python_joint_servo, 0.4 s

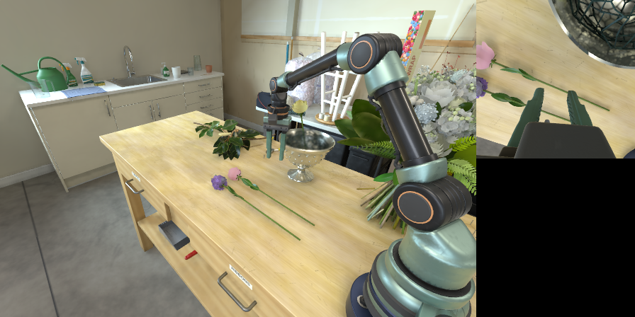R joints 21 35 80 67 48, 450 -173 154, -4 1 -100, -93 -36 3, 32. Camera 45 397 532, 62 -61 -49, -70 -72 0
arm.servo_j([0.367, 0.613, 1.394, 1.176, 0.835])
arm.gripper.move(0.032)

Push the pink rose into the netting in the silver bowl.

arm.servo_j([0.328, 0.839, 1.144, 1.388, 0.360])
